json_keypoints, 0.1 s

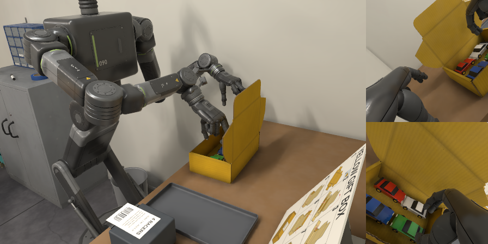R 474 59 913, 2 0 -100, 100 3 2, 50, tips 15 14 124, 23 79 125, 6 79 125, -10 40 66, -22 39 59. L 406 339 937, 36 -10 -93, -89 26 -37, 96, tips 15 12 123, 24 -105 125, 6 -105 125, -10 -40 66, -21 -40 59. Base. Camera 928 -730 1390, -54 73 -41, 82 58 -5
{"right": {"points": [471.8, 59.5, 1033.3, 439.2, 58.1, 912.6, 509.1, 60.5, 914.0], "thumb": [15.2, 14.3, 124.3], "index": [23.4, 79.2, 125.0], "middle": [6.1, 79.3, 124.6], "ring": [-9.7, 40.0, 65.7], "little": [-21.5, 39.4, 59.3]}, "left": {"points": [362.9, 352.0, 1048.5, 353.9, 354.4, 915.6, 457.4, 324.4, 958.6], "thumb": [15.4, 11.7, 123.1], "index": [23.9, -104.5, 124.7], "middle": [6.3, -104.7, 125.2], "ring": [-9.7, -40.1, 66.3], "little": [-21.0, -39.5, 59.0]}, "base": [0.0, 0.0, 0.000]}

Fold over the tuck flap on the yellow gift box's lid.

{"right": {"points": [440.1, 60.7, 1051.3, 416.7, 60.0, 924.2, 510.9, 63.1, 943.1], "thumb": [15.2, -0.7, 124.3], "index": [23.4, 94.2, 125.0], "middle": [6.1, 94.3, 124.6], "ring": [-9.7, 40.0, 65.8], "little": [-21.0, 39.6, 58.5]}, "left": {"points": [361.2, 323.3, 1045.6, 378.7, 316.8, 915.4, 465.3, 288.6, 973.1], "thumb": [15.4, 4.7, 125.1], "index": [23.9, -102.5, 125.7], "middle": [6.3, -101.7, 125.2], "ring": [-9.8, -40.1, 65.7], "little": [-21.5, -39.5, 58.4]}, "base": [0.1, 0.0, 0.000]}
